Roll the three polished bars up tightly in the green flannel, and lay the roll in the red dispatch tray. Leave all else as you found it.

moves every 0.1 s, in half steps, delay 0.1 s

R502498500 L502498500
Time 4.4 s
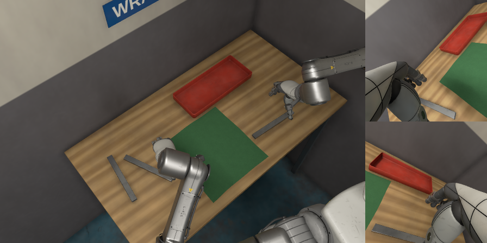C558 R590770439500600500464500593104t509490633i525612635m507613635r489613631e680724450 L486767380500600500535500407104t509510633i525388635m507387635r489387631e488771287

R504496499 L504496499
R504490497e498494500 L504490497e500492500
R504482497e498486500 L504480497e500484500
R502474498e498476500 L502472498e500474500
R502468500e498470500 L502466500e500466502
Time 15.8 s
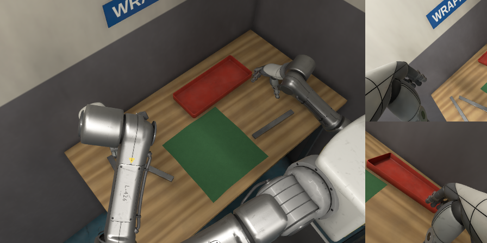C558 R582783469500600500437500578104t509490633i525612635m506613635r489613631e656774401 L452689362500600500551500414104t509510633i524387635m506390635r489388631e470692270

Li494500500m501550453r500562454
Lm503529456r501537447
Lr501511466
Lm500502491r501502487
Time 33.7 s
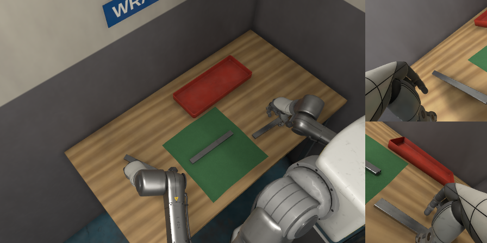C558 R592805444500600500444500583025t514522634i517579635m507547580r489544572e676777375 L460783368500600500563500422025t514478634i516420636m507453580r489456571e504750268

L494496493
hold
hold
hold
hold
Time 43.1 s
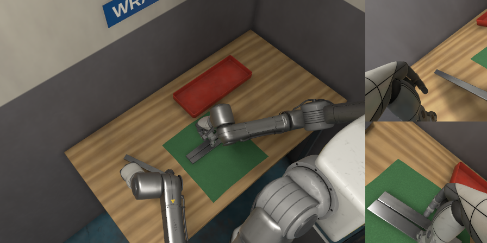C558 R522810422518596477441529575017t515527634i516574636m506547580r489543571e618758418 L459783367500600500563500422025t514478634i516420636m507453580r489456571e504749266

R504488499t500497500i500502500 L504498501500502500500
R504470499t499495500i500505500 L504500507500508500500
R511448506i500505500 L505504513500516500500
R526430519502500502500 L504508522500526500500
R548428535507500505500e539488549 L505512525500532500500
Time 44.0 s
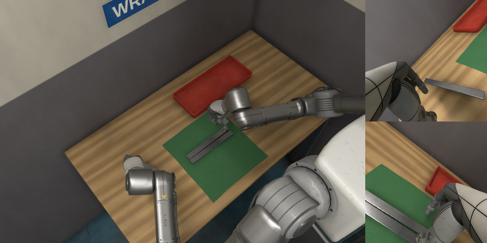C558 R533793431514597482440523576025t514522634i517580636m506547580r489543571e631755431 L459786374500600500539500408025t514478634i516420636m507453580r489456571e496743268

R589478567507500507500e596496529 L506514527502536500500
R591480565507500507500e595502515 L506512529500536500500
R591478567509500506500 L506512529500536500500
R591480567511500506500 L506512529500536500500
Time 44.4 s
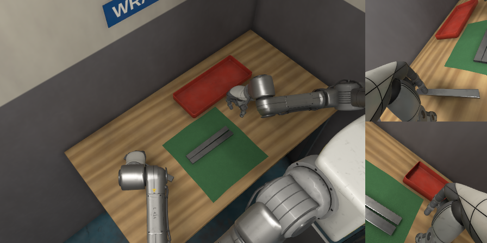C558 R551789445509599488438515577025t514522634i517580636m506547580r489543571e652755437 L460789380500600500514500401025t514478634i516420636m507453580r489456571e488738272

R589478567510498508500 L506512529500536498500
R587480564510498508500 L504510530502536500500
R579482557507500507500 L504512530502536500500
R564486544507500505500e567474507 L506514529500536500500
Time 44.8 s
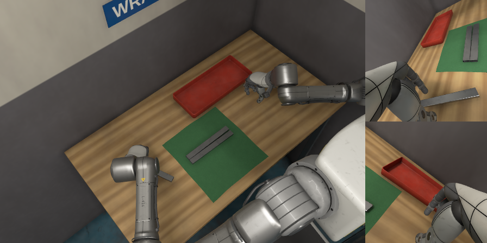C558 R571784461503600496437504577025t514522634i517580636m506547580r489543571e673752439 L461792388500600500485500401025t514478634i516420636m507453580r489456571e481733280

R543488532505500503500 L506516529500536500500
R524494518 L505524525500530500500
R512498508 L504540518500522500500
L504546511500514500500
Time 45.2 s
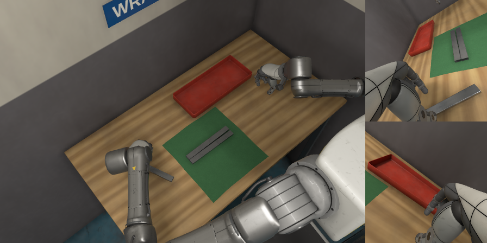C558 R580782469500600500437500577025t514522634i517580636m506547580r489543571e684748439 L462797394500600500461500408025t514478634i516420636m507453580r489456571e477733290

L503536504500508500500
L502520500
L504508499
hold
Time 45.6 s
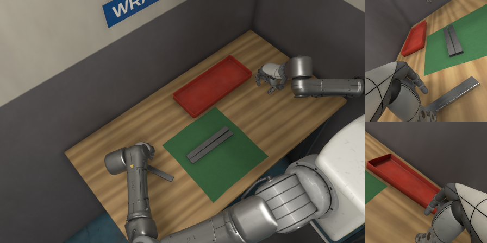C558 R581782469500600500437500577025t514522634i517580636m506547580r489543571e684748439 L462805395500600500454500411025t514478634i516420636m507453580r489456571e478736294

hold
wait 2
L500498498
hold
L500496498
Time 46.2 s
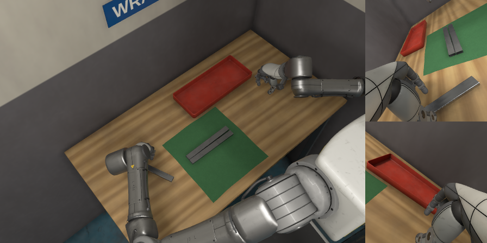C558 R581782469500600500437500578025t514522634i517580636m506547580r489543571e684748439 L462805395500600500454500411025t514478634i516420636m507453580r489456571e478736294

hold
hold
hold
L504510499
L504520499
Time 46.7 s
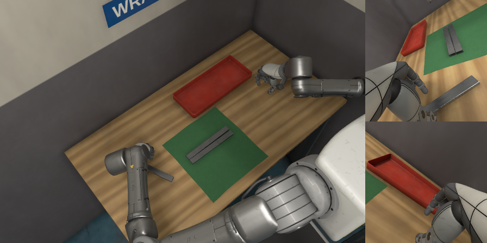C558 R581782469500600500437500577025t514522634i517580636m506547580r489543571e684748439 L462805395500600500454500411025t514478634i516420636m507453580r489456571e478736294

L504526499
L502524500t501496500i500504500
L504520499t501493500i500507500
L504512499i500507500
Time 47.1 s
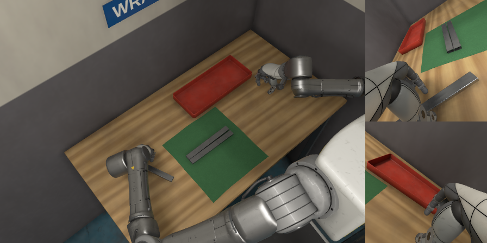C558 R581782469500600500437500577025t514522634i517580636m506547580r489543571e684748439 L462810395500600500454500411024t514477634i516421636m507453580r489456571e480738296

Lt501495500i500507499
Lt501496500i500507499
Lt501496500i500507500
Lt500499500
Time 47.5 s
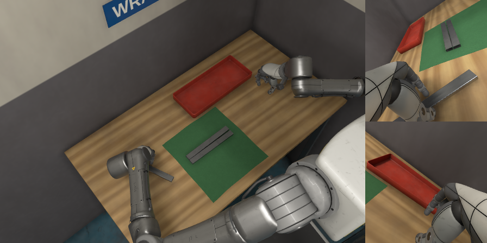C558 R581782469500600500437500577025t514522634i517580636m506547580r489543571e684748439 L462812395500600500454500411013t515470634i516429635m507453580r489456571e480739296

Lt500501500i501505500
Lt500496499i500504499
Lt501491498i501507498m500500498r500500499
Lt501486496i501510496m500500496r500500497
Lt501487497i502511497
Lt501488497i502512496m500500497r500500497
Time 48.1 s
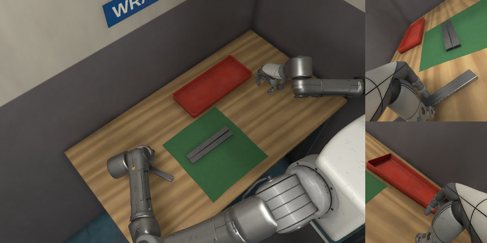C558 R581782469500600500437500578025t514522634i517580636m506547580r489543571e684748439 L462812395500600500454500411009t515468634i517433636m507453578r489456570e480739296

L502498498t501488497m500500497r500500497
L502488498t501488497m500500497r500500497
L502474500t501488497m500500497r500499497
L511452504500496500500t501488497m500500497r500499497
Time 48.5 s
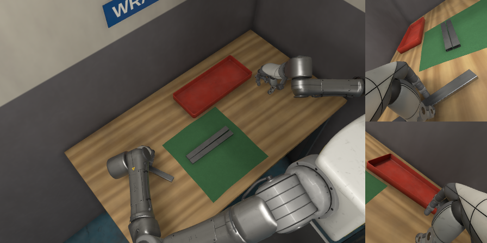C558 R581782469500600500437500577025t514522634i517580636m506547580r489543571e684748439 L462812395500600500454500411008t516468634i517434635m507453575r489456566e480739296

L522438508500490500500
L542450516500478500500t501488497m500500497r500499497
L560470522500470500500
L573490526500464500500t501488497m500499497r500499498
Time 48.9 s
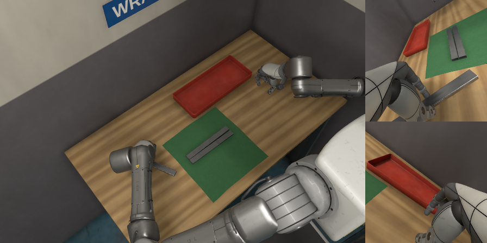C558 R581782469500600500437500577025t514522634i517580636m506547580r489543571e684748439 L466801397500600500462500408009t516468634i517434635m507453571r489455562e479737292

R502498500 L575496527500462502500
L577500529500462500500e565574509
L575500529502462500500
L575500529502462500500
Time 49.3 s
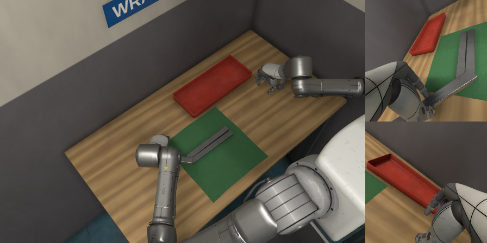C558 R581782469500600500437500578025t514522634i517580636m506547580r489543571e684748440 L481800403500600499487499401009t516468634i517434635m507452568r489454560e489748292

L575502527500462502500
L575502527500462502500
L575502527500460500500
L575502527500462500500
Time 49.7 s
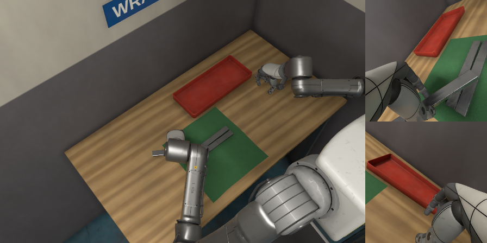C558 R581782469500600500437500577025t514522634i517580636m506547580r489543571e684748439 L496801409500600500515500401009t516468634i517434635m507452568r489454560e505763297

L575500527498462500500
L575500527498462502500
L575502527498462502500
L569502527500466500500
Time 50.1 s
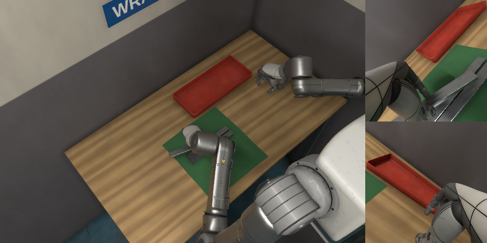C558 R581782469500600500437500578025t514522634i517580636m506547580r489543571e684748440 L511801415500600500542500409009t516468634i517434635m507452568r489454560e525773307

L557500521500472500500e554512542
L542500514500480500500e520504529
L526500509500488502500e502500520
L511500502500494500500e496500511
